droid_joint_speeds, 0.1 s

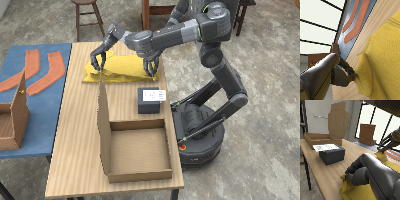R joints 12 27 -64 116 5 -34 52, 282 96 50, 0 59 -81, 81 47 35, 0, tips 14 40 124, 21 49 125, 2 48 125, -12 47 121, -28 49 109. L joints 77 7 -102 70 36 -85 65, 572 76 94, 0 50 -87, -100 -1 0, 0, tips 16 -36 125, 21 -50 125, 8 -50 125, -12 -47 122, -27 -49 109. Torso joints 361. Base. Camera 376 1269 1088, -5 -69 -73, -100 7 0

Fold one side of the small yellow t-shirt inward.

[0.01, -0.11, -0.01, -0.04, -0.03, -0.07, -0.01, 1.00, 0.000, 0.000, 0.000, 0.000, 0.000, 0.000, 0.000, 0.000, 0.000, 0.000, 0.000, 0.000, 0.000, 0.000, 0.000, 0.06, 0.23, 0.03, 0.23, 0.00, -0.02, -0.04, 1.00, 0.000, 0.000, 0.000, 0.000, 0.000, 0.000, 0.000, 0.000, 0.000, 0.000, 0.000, 0.000, 0.000, 0.000, 0.000, 0.000, 0.000, 0.000, 0.00]
